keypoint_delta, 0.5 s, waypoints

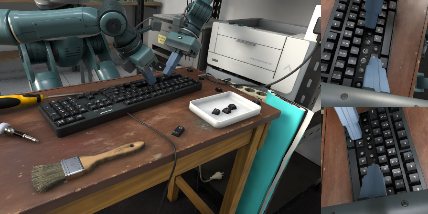R -10 253 615, 44 82 36, 65 -1 -76, 0. L 40 251 685, -43 83 -37, -64 1 77, 0. Base. Camera 289, 3 49 87, 100 -7 0

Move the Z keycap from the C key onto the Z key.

R500502500498502500498502500 L501527500499500500499500500
